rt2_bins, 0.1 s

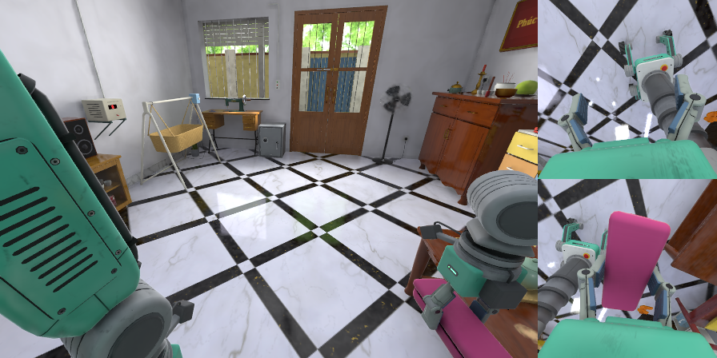R 369 -304 897, 0 0 -100, -1 -100 0, 59. L 269 141 833, 0 0 -100, 0 -100 0, 116. Base. Head 0 24. Camera 134 -3 1256, 91 0 -41, 0 -100 0

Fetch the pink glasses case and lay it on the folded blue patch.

0 128 128 128 128 128 128 139 128 128 128 128 128 128 0 138 128 128 128 128
